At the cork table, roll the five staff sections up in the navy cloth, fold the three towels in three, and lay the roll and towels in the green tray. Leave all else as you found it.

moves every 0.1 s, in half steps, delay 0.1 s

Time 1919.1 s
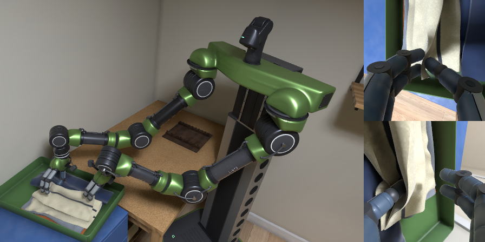C531 R382713433480574436472433431040t500471645i512528647m488528646e468672489 L429702420452586482535537586000t500508647i512492648m488493648e530678420

R473496507
R473496510501504504500
R473496510
R476496507
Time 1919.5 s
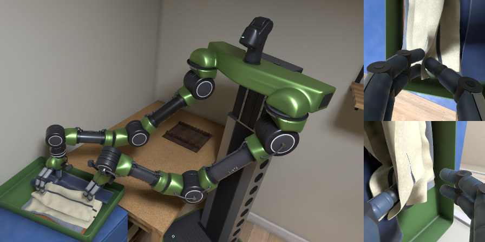C531 R376713435477574437473433431040t500471645i512528647m488528646e465668489 L429702420452586482535537586000t500508647i512492648m488493648e530678420

R480496506501502501500
R484496504
R492498503501502501500
R496498501
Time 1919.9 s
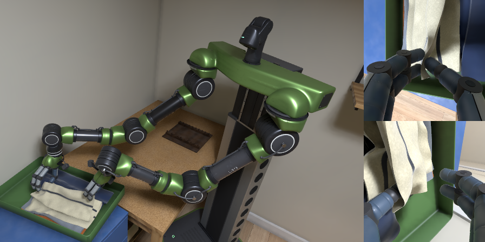C531 R372713436476574438472433431040t500471645i512528647m488528646e462665489 L429702420452586482535537586000t500508647i512492648m488493648e530678420

hold
hold
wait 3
R504494499
R504490499
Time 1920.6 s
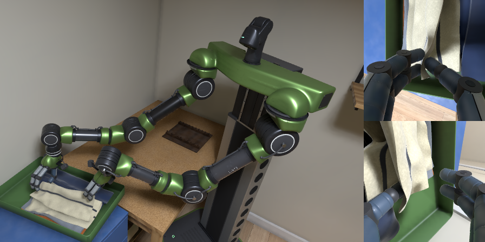C531 R371713436475575438472433431040t500471645i512528647m488528646e462665489 L429702420452586482535537586000t500508647i512492648m488493648e530678420

R504482499
R503478500
R501478499
R501484499
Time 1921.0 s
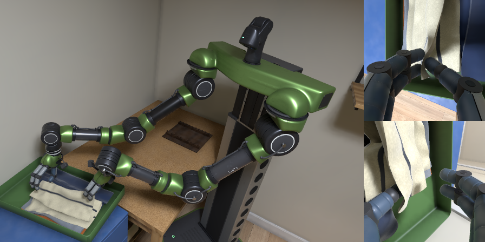C531 R372711436475575438472433431040t500471645i512528647m488528646e462665489 L429702420452586482535537586000t500508647i512492648m488493648e530678420

hold
hold
hold
Rt500504500i500496500m500496500
Rt500505500i500495500m500495500
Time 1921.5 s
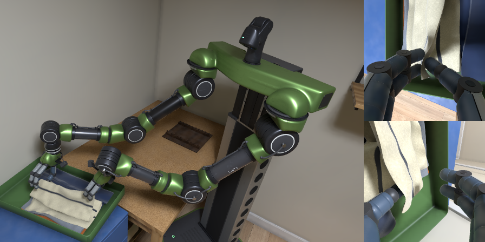C531 R371709436475575438472433431040t500471645i512528647m488528646e461664489 L429702420452586482535537586000t500508647i512492648m488493648e530678420

R504498501i500495500
Rt500505500i500495500m500496500
Rt500505500i500495500m500496500
Ri500495500m500496500
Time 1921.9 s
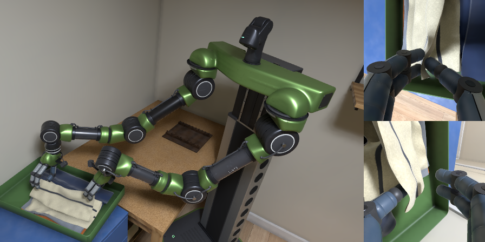C531 R371709436475575438472433431028t500477645i512522647m488522646e462664489 L429702420452586482535537586000t500508647i512492648m488493648e530678420

Rt500504500i500495500m500496500
Rt500504500i500495500m500496500
Rt500504500i500495500m500496500
Rt500504500i500495500m500496500
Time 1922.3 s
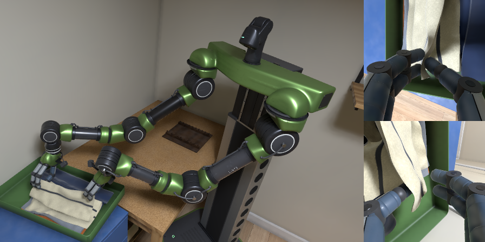C531 R371709436475575438472433431018t500482645i512516647m488518646e462664489 L429702420452586482535537586000t500508647i512492648m488493648e530678420

Rt500504500i500495500m500496500
Rt500504500i500495500m500496500
Rt500505500i500495500m500496500
Rt500505500i500495500m500495500
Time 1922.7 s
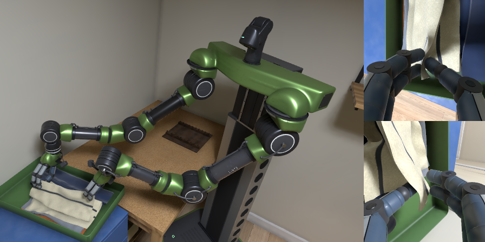C531 R371709436475575438472433431008t500487645i512510647m488513646e462664489 L429702420452586482535537586000t500508647i512492648m488493648e530678420

Rt500505500i500495500m500495500
Rt500505500i500495500m500495500
Rt500505500i500495500m500495500
Rt500505500i500494500m500495500
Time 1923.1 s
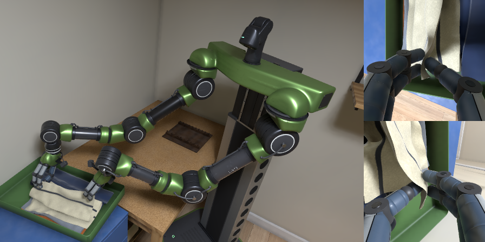C531 R371709436475575438472433431000t500492646i512506648m488508647e462664489 L429702420452586482535537586000t500508647i512492648m488493648e530678420

Rt500506500i500494499m500494500
Rt500502499m500493499
Rt500508496i500492496m500494497
Rt500518491i500485493m500487494
Rt500526486i500479489m500481490
Rt500527484i500478488m500480489
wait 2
R504498501
hold
R504500501
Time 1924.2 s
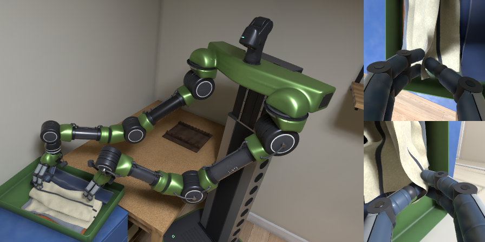C531 R371709436475575438472433431000t500494646i512504648m488505647e462664489 L429702420452586482535537586000t500508647i512492648m488493648e530678420

R504500501
hold
R504498501
R504498501
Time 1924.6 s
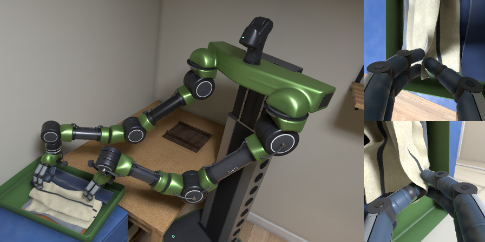C531 R372710437475575438472433431000t500494646i512504648m488505647e462665489 L429702420452586482535537586000t500508647i512492648m488493648e530678420

hold
R503500503
hold
R504500501
R504498501
hold
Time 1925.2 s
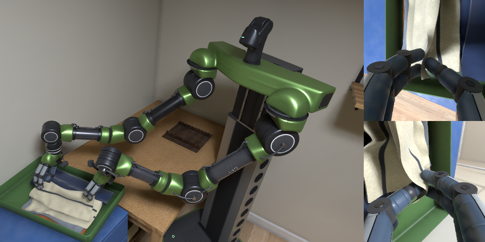C531 R372710437475575438472433431000t500494646i512504648m488505647e462665489 L429702420452586482535537586000t500508647i512492648m488493648e530678420

hold
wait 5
R503494497 L501496496497500500500
R503490494 L500494492496498499500
R501482490499500501500 L497490486493496499500
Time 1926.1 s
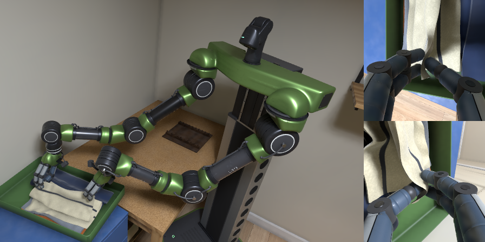C531 R372710437475575438472433431000t500494646i512504648m488505647e462665489 L429702420453586481535538586000t500508647i512492648m488493648e530678420

R499474484 L494486480490496496500
R497466480497500503500 L493482476486494494500
R496464476496500501500 L491482469483494494500
R496466473496500501500 L490482468483494494500
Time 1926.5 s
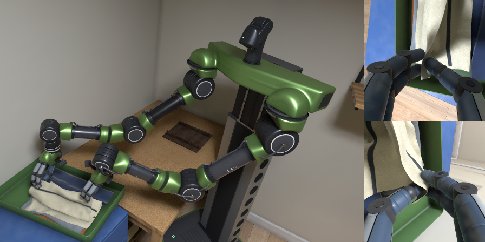C531 R371706434474574437473432432000t500494646i512504648m488505647e461664488 L428700417455586475534542584000t500508647i512492648m488493648e528676420

R494466472 L490482465483494494500
R494468469496500501500 L490482465482492493500
R494472469 L490482465480492494500
R494476469496500501500 L490484465480494494500
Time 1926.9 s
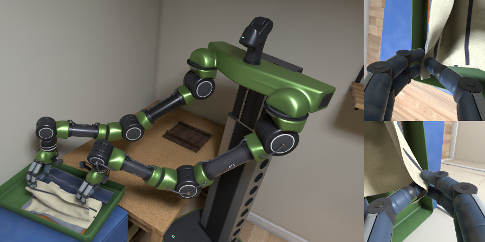C531 R369701429474572436473431433000t500494646i512504648m488505647e459660486 L425697410460584464532549581000t500508647i512492648m488493648e524672420

R493480468497500503500 L490486465482494496500
R493484468494500503500 L490490465483494497500
R493486465493500504500 L489490463484494499500
R491488466490500504500 L490490462484496499500
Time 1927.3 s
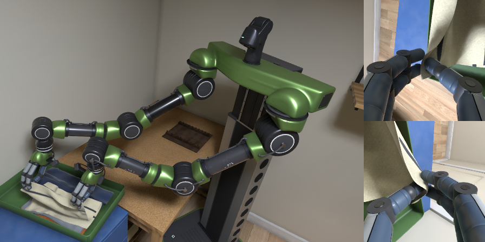C531 R367697423473570434474428435000t500494646i512504648m488505647e457655483 L423695403463580453530558576000t500508647i512492648m488493648e520667420

R491488463490500504500 L490490462484496499500
R490490462490500504500 L489490463484496501500
R491492460490500504500 L489494463484496501500
R491492463492500503500 L490494465486496503500
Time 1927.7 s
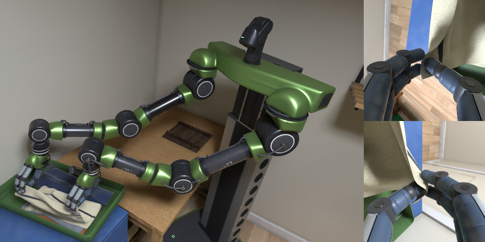C531 R365696417472566430476425439000t500494646i512504648m488505647e456652481 L421694397465577446529564572000t500508647i512492648m488493648e518665419

R496494467493500504500 L493494468487496501500
R497494475 L496494476490496501500
R500498483497500503500 L499496484
R500496492
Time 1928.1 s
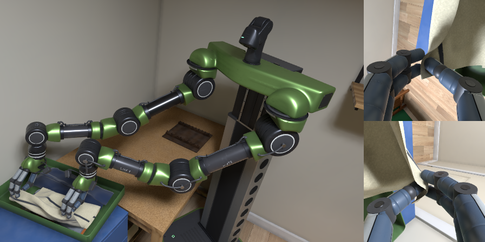C531 R363696412471562428477422442000t500494646i512504648m488505647e455647479 L419693392466572440527569568000t500508647i512492648m488492648e517663419

hold
hold
hold
hold
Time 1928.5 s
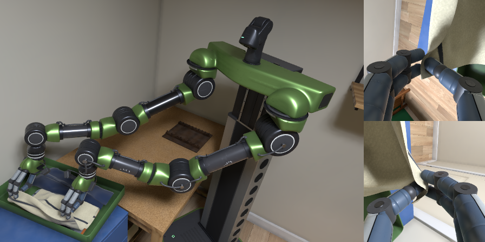C531 R363696411470562427477421442000t500494646i512504648m488505647e455646478 L419693391466572440527569567000t500508647i512492648m488492648e517663419

hold
R507496501
hold
hold
hold
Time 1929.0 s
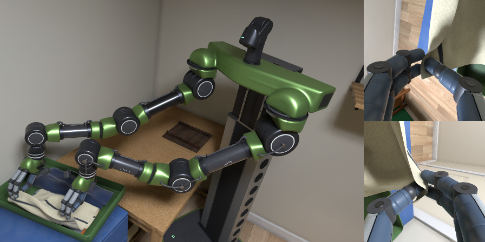C531 R363695411470562427478421442000t500494646i512504648m488505647e455646478 L419693392466572440527569567000t500508647i512492648m488492648e517663419

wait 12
R506498503 L504500501
R507500504501500499500 L504502504501500499500
R509502511504500499500 L507504513506500497500
R510504516506500497500 L509504517510500496500
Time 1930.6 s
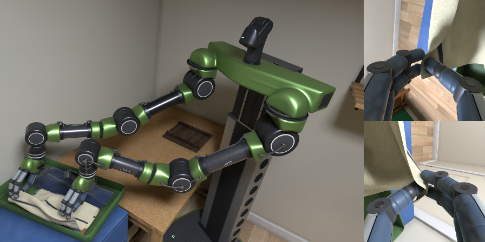C531 R363696411471562428477422442000t500494646i512504648m488505647e455646479 L419693392466572440527569568000t500508647i512492648m488492648e517663419

R511506520508500497500 L511506523511500494500
R511506523508500497500 L513508527514500494500
R513506524510500496500 L513508530514500494500
R513508527510500496500 L513508530513500496500
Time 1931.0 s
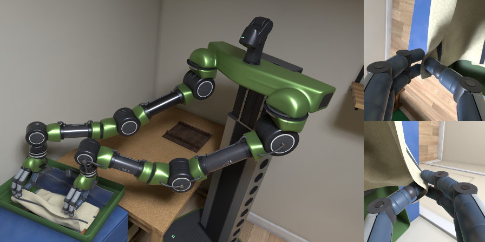C531 R365698415472567431475426438000t500494646i512504648m488505647e455648479 L420695397469578446529562573000t500508647i512492648m488493648e517663419

R514508525510500496500 L514508531513500496500
R514508528511500497500 L516510530513500496500
R514506528513500496500 L516510530513500496500
R513504527513500496500 L514508528510500496500
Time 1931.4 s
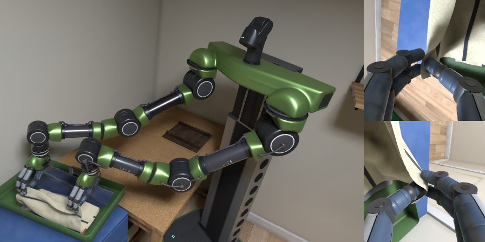C531 R366699419473571435474430434000t500494646i512504648m488505647e456649480 L422697402471582451531556577000t500508647i512492648m488493648e517663420

R513504524510500496500 L513508527510500496500
R513504521510500496500 L510506524510500496500
R510502518 L510504518
R507500513 L507502513504500499500
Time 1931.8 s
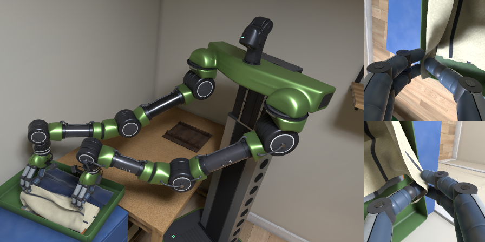C531 R368701424475576439472435430000t500494646i512504648m488505647e456651481 L424699406473586456532551580000t500508647i512492648m488493648e517664420

R507498507503500500500
hold
R506498500
hold
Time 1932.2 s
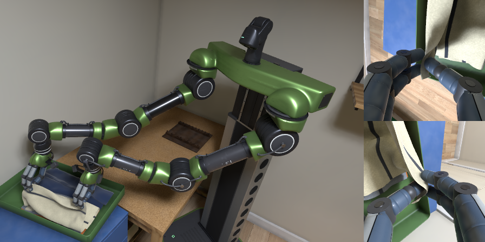C531 R368701425476577441472436429000t500494646i512504648m488505647e456651481 L424699408473586457532550580000t500508647i512492648m488493648e517664421

hold
hold
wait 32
R504494501 L503496500
R504484501e496478499 L503484500e497484497
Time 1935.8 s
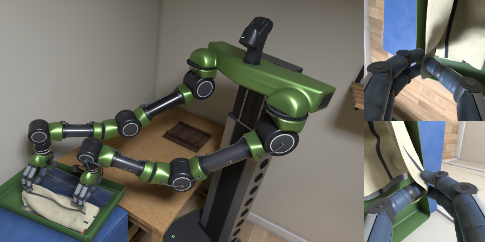C531 R368701425476577441472436429000t500494646i512504648m488505647e456651481 L424699408473586457532550580000t500508647i512492648m488493648e517664421

R504466501e496460499 L503468500e497466497
R504448499e496444499 L503448500e497448497
R506438500e496438499 L506440500e496442499
R506438500e496436499 L506440500e496440499
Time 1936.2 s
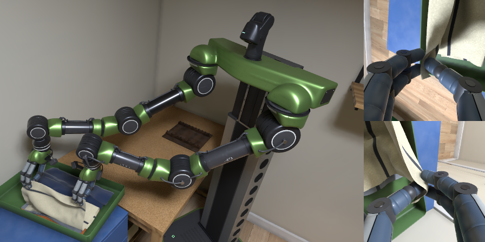C531 R368695425476577441472436429000t500494646i512504648m488505647e456647481 L424693408473586457532550580000t500508647i512492648m488493648e517660421

R504448501e496436499 L504448499e497442497
R503466500e496450499 L503466500e497456497
hold
hold
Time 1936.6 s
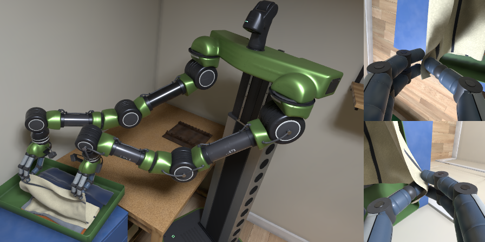C531 R368687425476577441472436429000t500494646i512504648m488505647e456638481 L424685408473586457532550580000t500508647i512492648m488493648e517651421

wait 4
R506496500
hold
hold
R506494503 L504494501
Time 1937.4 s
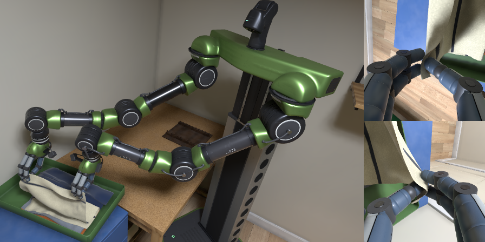C531 R368687425476577441472436429000t500494646i512504648m488505647e456637481 L424685408473586457532550580000t500508647i512492648m488493648e517650421

R506488506497500500500 L506490503497500503500
R509480511496500501500 L507480510492500503500
R509472517494500503500 L509472514487500504500
R510466521492500503500 L510464521483500506500
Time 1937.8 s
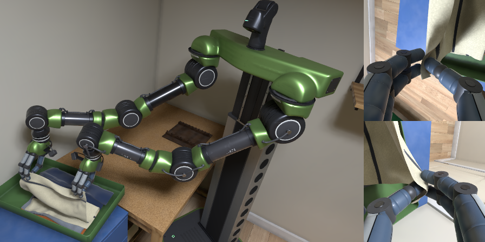C531 R369685426475576440472435430000t500494646i512504648m488505647e457639482 L424683409472585455532552579000t500508647i512492648m488493648e518651421

R510462527492500503500 L513460524482498507500
R511460528492500503500 L514460525480498509500
R513462530492500503500 L514460528479498510500
R513462530492500503500 L514462528479500513500
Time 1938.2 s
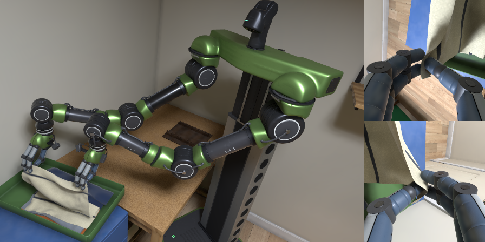C531 R370678431474572436473430433000t500494646i512504648m488505647e459645486 L426676413469577445528563572000t500508647i512492648m488493648e520653427

R511464531490500504500 L514462528479500513500
R513464532490500504500 L516464530482500513500
R514468531490500504500 L516466530482498513500
R514468534489500503500 L514466531483498511500
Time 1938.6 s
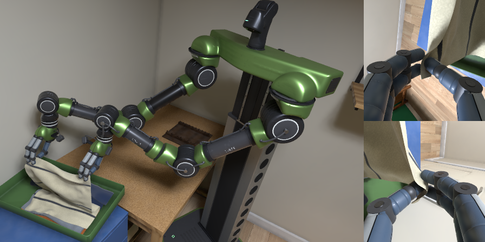C531 R371673436472568432474427437000t500494646i512504648m488505647e460649489 L428671417464569437524572565000t500508647i512492648m488492649e522655431

R516468535489500503500 L514466534486500511500
R516466538489498503500 L516468535489500511500
R517466540489498506500 L516468535489500511500
R519470541489500506500 L516470535489500511500
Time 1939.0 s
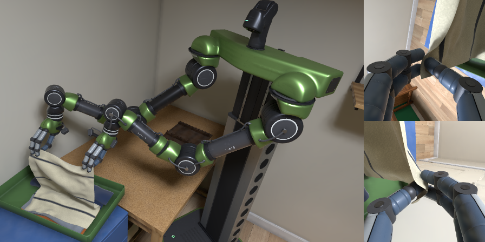C531 R374667443471562427477422442000t500494646i512504648m488505647e462654495 L430664424459560431518579558000t500508647i512492648m488492649e525658437

R519474541489500506500 L516474535489500509500
R517482540490500504500 L517482537490500507500
R516490538490500504500 L517492537490498504500
R514504534 L514504534494498500500
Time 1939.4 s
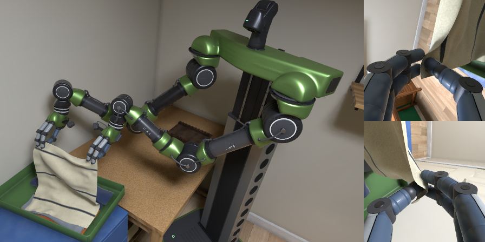C531 R376664449469557424479418447000t500494646i512504648m488505647e464657499 L432661429456554428514583554000t500508647i512492648m488492649e526659441

R513514530 L511512528
R510516521 L510516521500500497500
R509512514 L509514514500500497500
R506504506
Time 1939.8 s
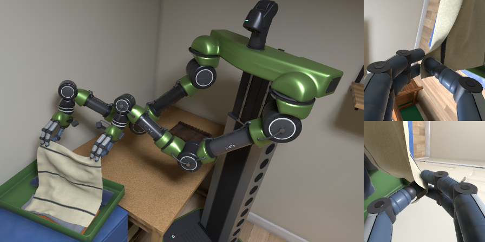C531 R377666454469555423479417449000t500494646i512504648m488505647e467661502 L433663434457553427515584552000t500508647i512492648m488492649e528659443

hold
hold
L503498500
hold
